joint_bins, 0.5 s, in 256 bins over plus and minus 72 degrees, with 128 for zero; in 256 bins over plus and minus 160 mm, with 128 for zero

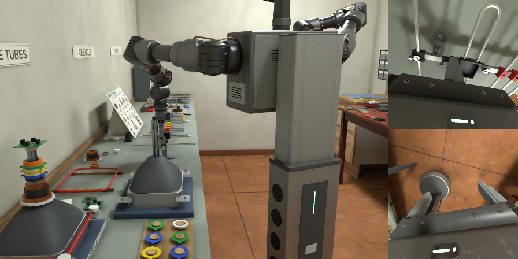R joints 136 52 -129 132 -73 20 157, 398 -357 312, 0 -1 -100, 11 -99 1, 110. L joints 97 32 -126 87 -59 8 35, 563 310 105, 0 0 -100, 94 -34 0, 0. Torso joints 757. Base. Camera -1027 755 516, 91 -35 -23, -36 -93 -2

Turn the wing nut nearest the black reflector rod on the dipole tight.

128 128 128 128 128 128 128 255 127 127 131 138 126 123 137 1 128 128 128 128
